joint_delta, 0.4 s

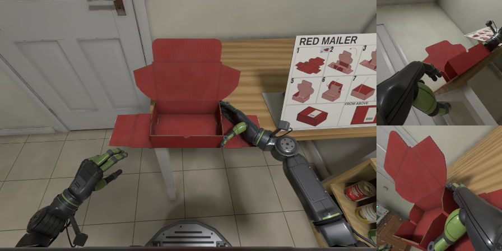R joints 3 27 -13 98 106 -40 6, 454 -88 848, -2 99 -10, 100 3 3, 96, tips 15 -36 106, 21 130 107, 4 131 108, -13 131 104, -31 127 81. L joints -37 29 7 111 151 -41 -126, 327 214 802, 69 -54 -49, -37 31 -87, 64, tips 15 -9 124, 24 -88 126, 6 -86 125, -10 -40 66, -21 -39 59. Torso joints 373. Base. Head 0 54. Camera 89 1 1333, 59 0 -81, 0 -100 0

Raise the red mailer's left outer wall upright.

R494482506476523487478500t500503503i500497502m500500500r500500500l497501497 L570279534338471351376486t500495500i500506500m500506500r500500501l501500501 B500500500
